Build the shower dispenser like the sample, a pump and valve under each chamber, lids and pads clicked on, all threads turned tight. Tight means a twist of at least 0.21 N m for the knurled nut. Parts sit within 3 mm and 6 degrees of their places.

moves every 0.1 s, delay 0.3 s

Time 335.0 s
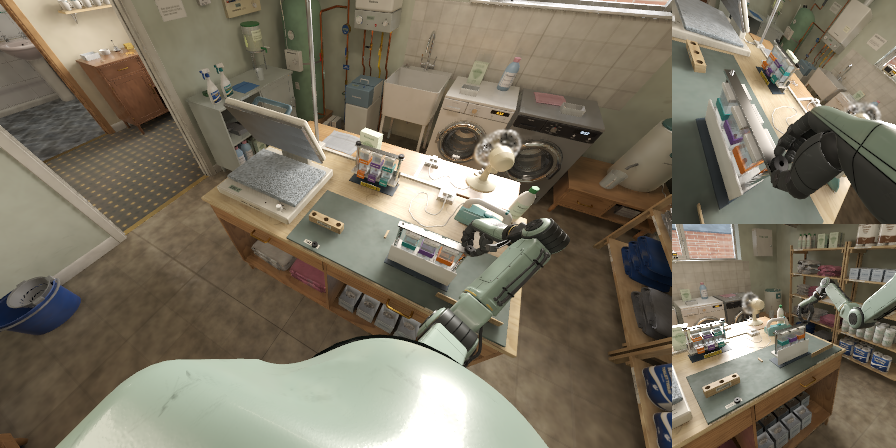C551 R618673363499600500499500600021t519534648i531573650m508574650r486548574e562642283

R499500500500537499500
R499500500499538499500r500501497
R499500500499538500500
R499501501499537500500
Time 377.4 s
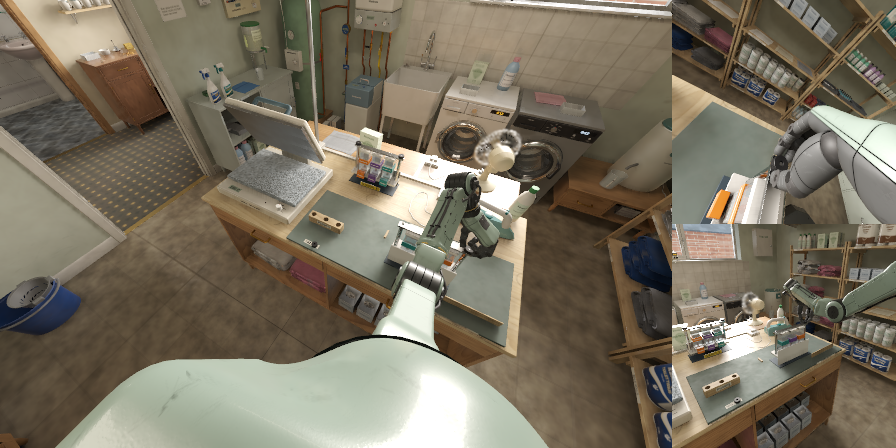C551 R618674363501600500582500443025t519533649i531576650m508576651r487552567e546635305

R500501500500461500500t500499500i500504500m500504500r500499506
R500501500500461500500r500499506
R500501499500461500500i500499500m500499500r500499505
R500500499501462500500r500498505
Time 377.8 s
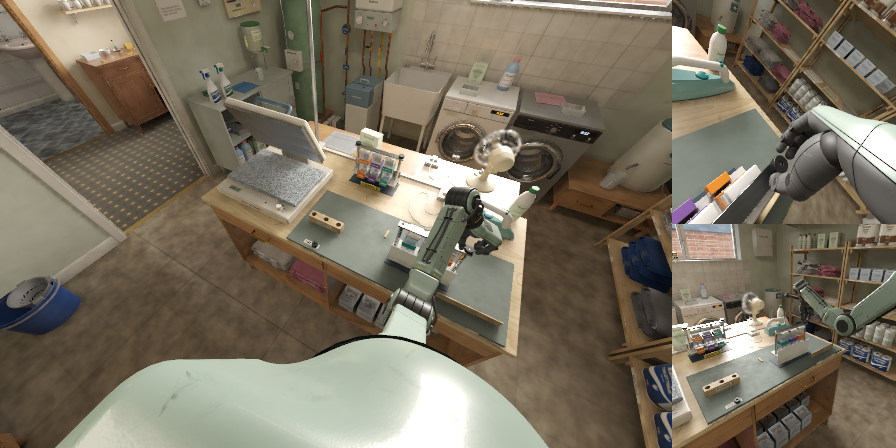C551 R618674364500600500600500491035t519529649i530583650m508583649r487551572e543644296

R500501499501463500500
R500501500500464501500
R501501500500464501500
R501501500501473501500
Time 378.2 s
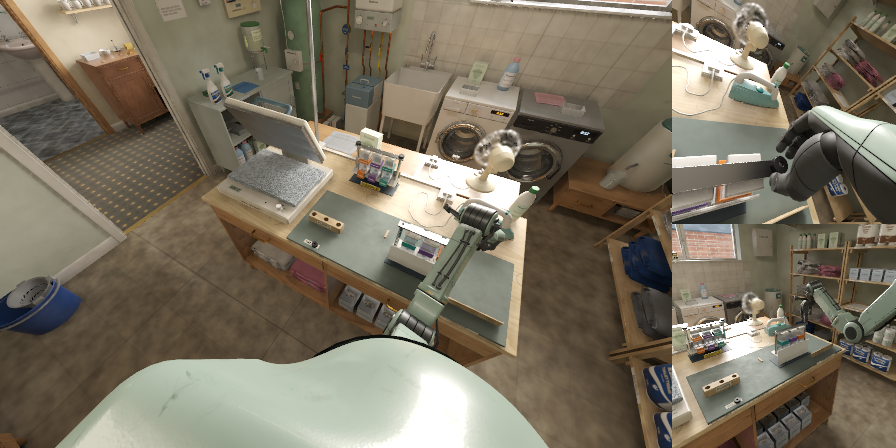C551 R618674364501600500584499554034t519529648i531582650m508583649r487548579e544652283

R500501500501488501500
hold
hold
Rt500499500m500501500
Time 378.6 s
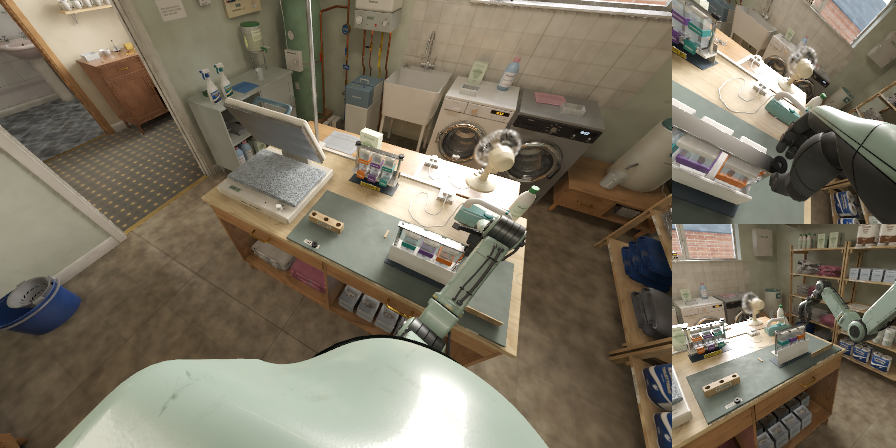C551 R618674364501600501558499581034t519529648i531582650m508583649r487548579e548651280

R501501500500501500500t500503500i500497500m500497500
R501503499500502500500t500504500i500496500m500496500
R500503500500503500500i500496500
R499501500500506500500t500503500i500496500m500496500
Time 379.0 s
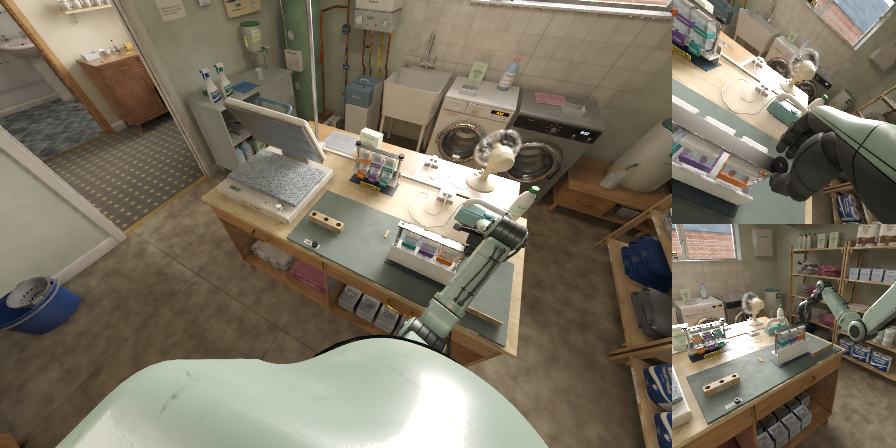C551 R618674364500600501559499581034t519530648i530582650m508582649r487548579e548651280

R499499500500517500500t500499500i500496500m500496500
R500500501500528500500i500495500m500496500
R500500501500534500500i500501500m500496500
R499500500499533500500t502511498i499496499m500496499r500500499
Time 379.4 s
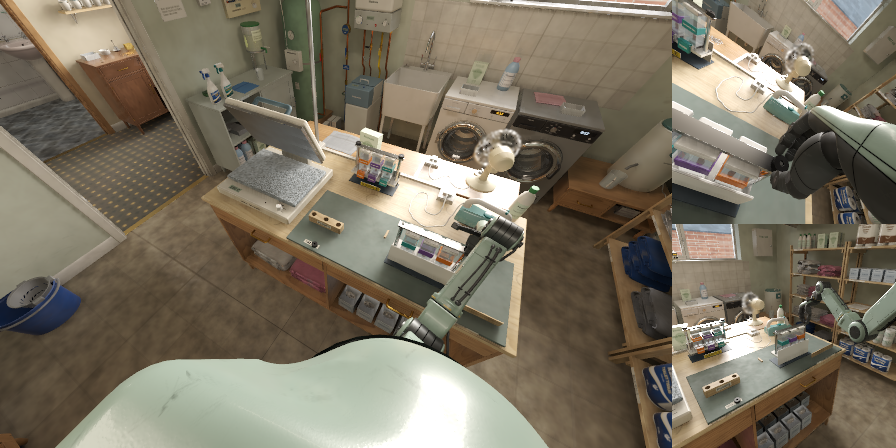C551 R618675363500600501569499572025t519533648i531577650m508577650r487548579e546652281

R499500500499520500500t503522494i499491497m500491496r500500497
R500499500500507499500t503530490i498486495m499487493r500500496
Rt504528491
R500499500t503522494i498490497m500489496r500500497
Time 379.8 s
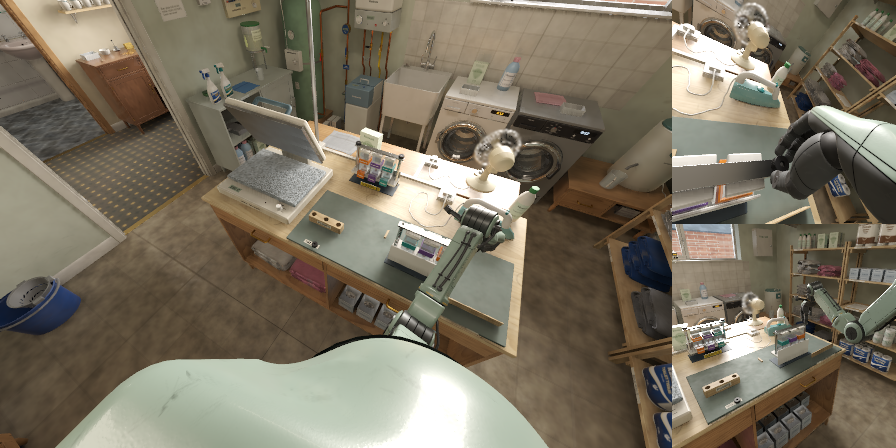C551 R618675363500600501592500539022t519534648i530575650m508576650r487548579e543651284

R500499500499502500500t503524493i498489497m500489496r500500497
R500499500500515500500t503519494i499491497m500491496r500500497
R500500500500527500500m500490496r500501497
R500499500500520500500t503521494i499490497m500489496r500501497
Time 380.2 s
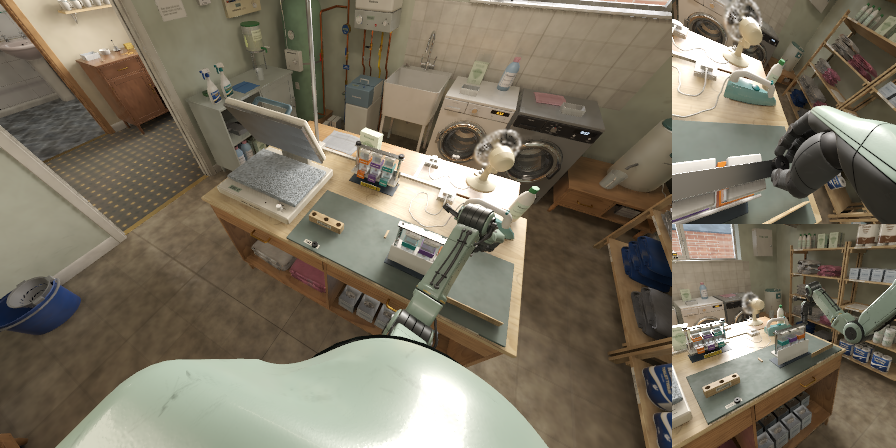C551 R618675364501600500594499535020t519536648i530574650m508575650r487548574e542651286

R500499500t503524492i498488496m499488495r500501497
R500499500500501500500t504527491i498487496m499486494r500501497
Rt504525492i498488496m499487494r500501498
Rt503519495i498491497m500490496r500502498
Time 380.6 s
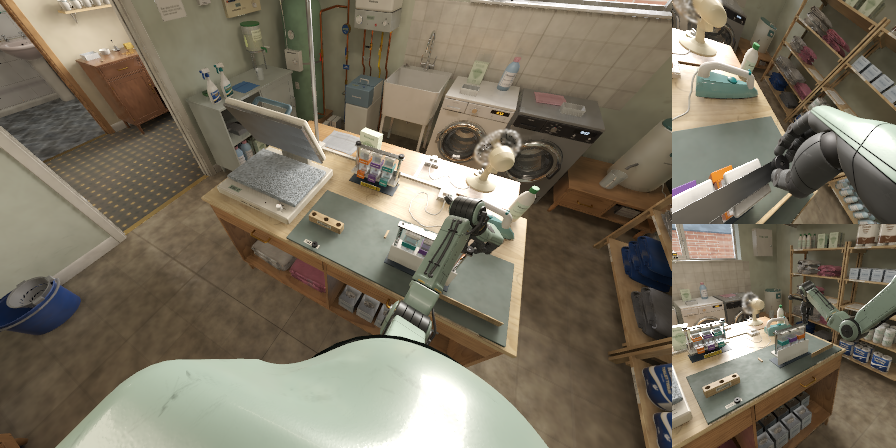C551 R618675363501600501600499509020t519535648i531574650m508576650r487549570e542649289

Rt503519494
hold
R500499499
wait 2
R500499499500516500500
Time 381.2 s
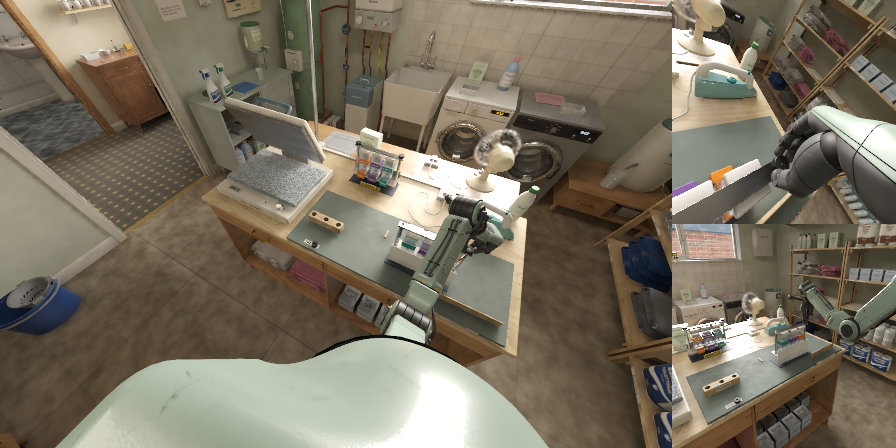C551 R618675363501600501600499509020t519535648i531574650m508575650r487552567e542649290

R500499499500529500500
R500499500499521500500t503522493i498489496m499489495
Rt503525492i498487496m499487495
Rt503524492i498488496m500488495
Rt503519494i498490497m500490496
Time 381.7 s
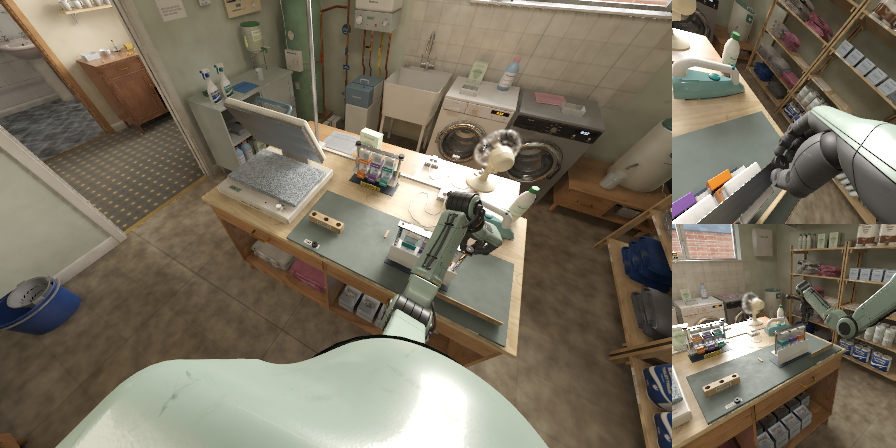C551 R618675363501600501599500487020t519535648i531574650m508575650r487552567e543646294

R500499499500502500500t503521494
R500499499500515500500t503524492i498488496m499488495
R500499499500527500500t503527491i498487495m499487494
R500499500500520500500t502524492i498488496m500489495
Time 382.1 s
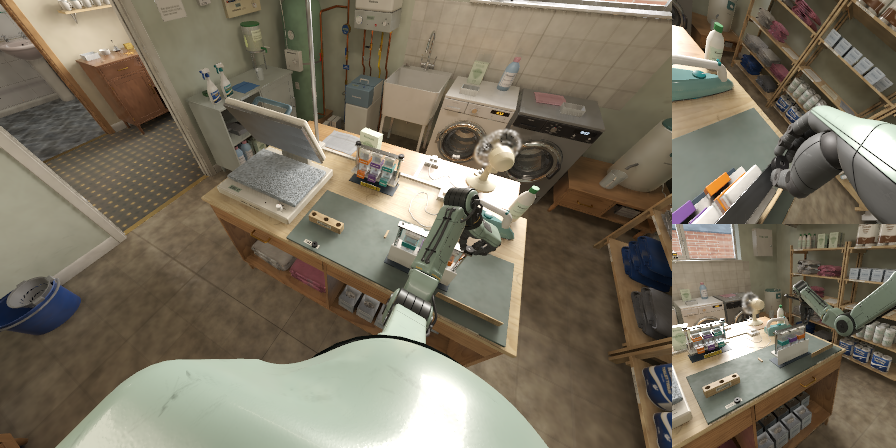C551 R618675363501600500598500481020t519535648i531574650m508575650r487552567e543644296

Rt503527491i497487495m500487494
R499498499500501500500t504525492i498488496m500488495
Rt503519494i498491497m500491496
R500499499500503500500t503522493i498489496m499489495
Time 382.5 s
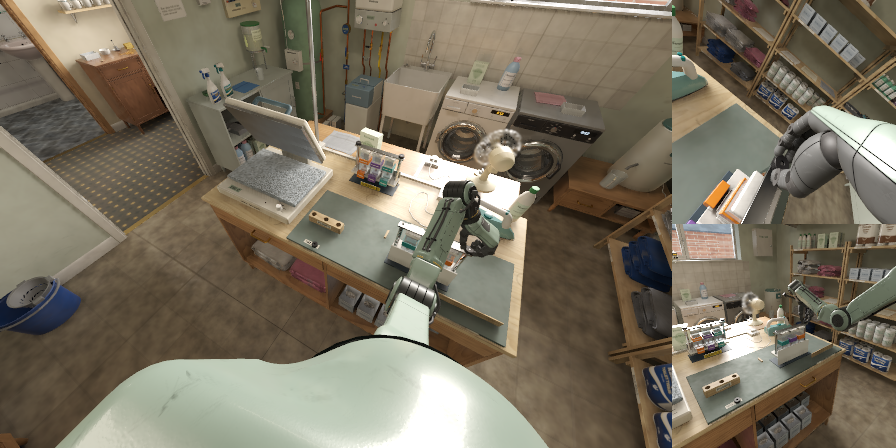C551 R618675363501600500589500455020t519535648i531574649m508575650r487552567e545639301

R500499499500515500500t502521494i498490497m499490496
R499499499500526500500t502520494
R499499499499520500500t503523493i498489497
Rt503525492i498487496m500488495
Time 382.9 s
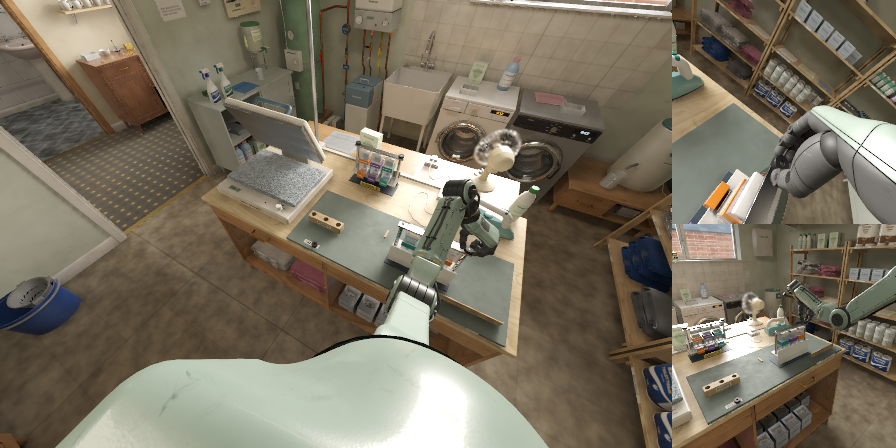C551 R618675363501600500587500451020t519535648i531574650m508575650r487552567e546636304

R499498499500501500500t503524492i498488496
Rt503521493i498489496m500490495
Rt502517495i498491497m500492496
R500499499500499501500t500506499i499497499m500497499
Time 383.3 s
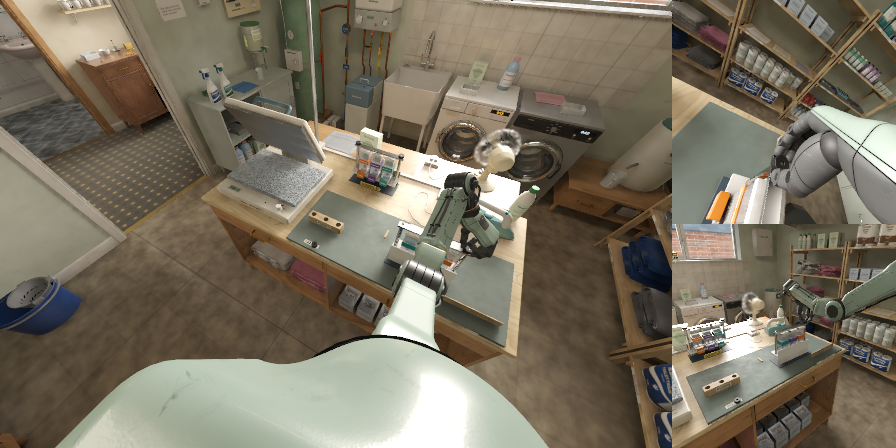C551 R618675363501600500574499432020t519536648i531574650m508575650r487552567e548631308

R500499499500498501500t500499500i500501500m499500500
R499498499500497500500
R499497499500495500500i500501500m500501500
R500497500500483500500t500500499
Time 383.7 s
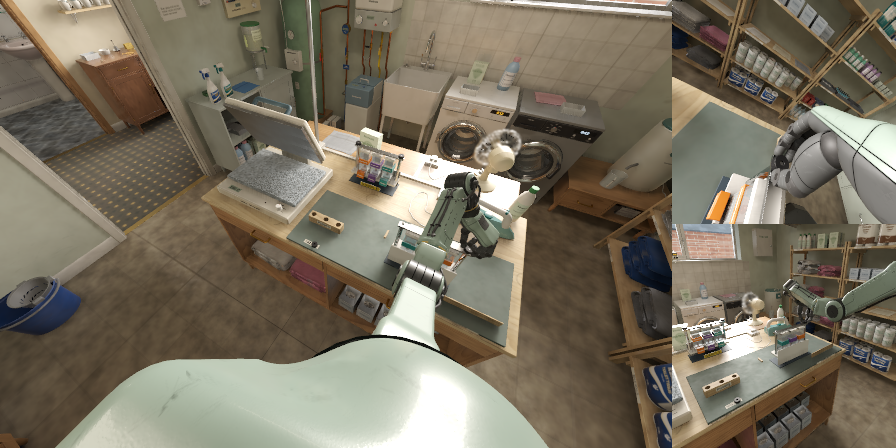C551 R618675363500600500574500433022t519535649i531575650m508576650r487552567e548631308

R500499500500470500500t500498500i500502500m500503500
R499500499500464500500t500495500i500507500m500506500r500499504
R500500499501462500500t500495500r500498506
R500500500501461500500t500498501i500503500r500499506
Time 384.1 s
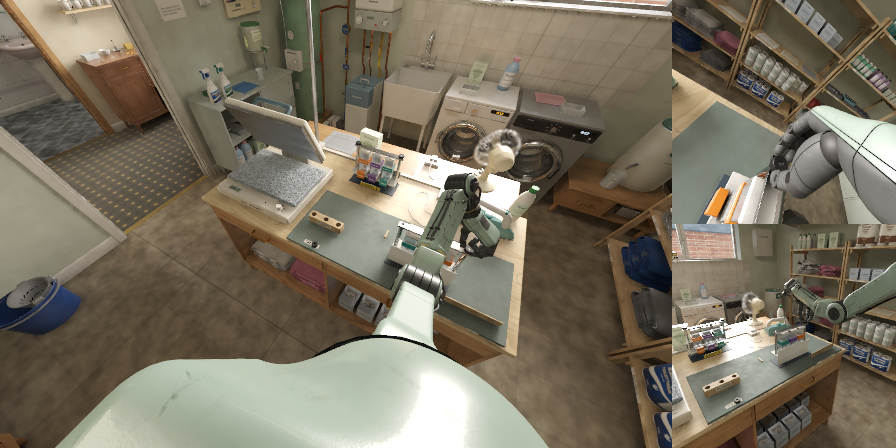C551 R618674363500600500582500443025t520533648i531577650m508577650r487552567e547635305

R500500500500461499500t500501501r500499507
R500500501500462500500t500502500m500499500r500499506
R500500500501462500500r500499505
R500500500501463500500
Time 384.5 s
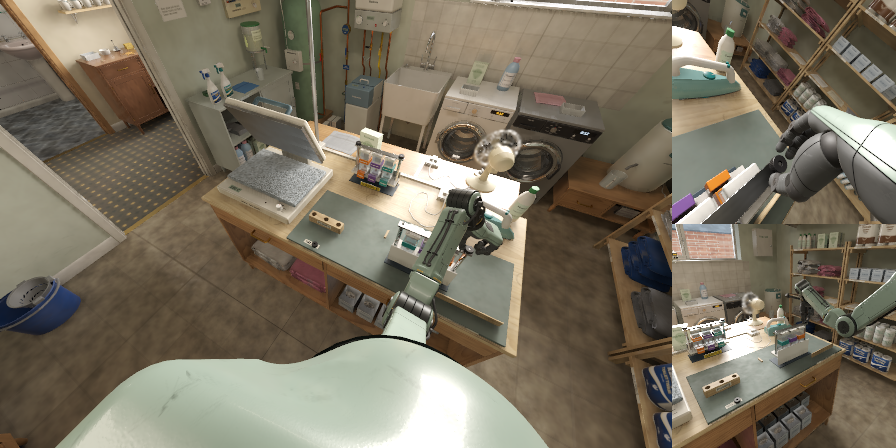C551 R618674363500600500600500504035t519529649i531583650m508583650r487550573e542649290

R500501500501463501500
R501500501501464501500
R501500500501477501500
R500500500501492501500
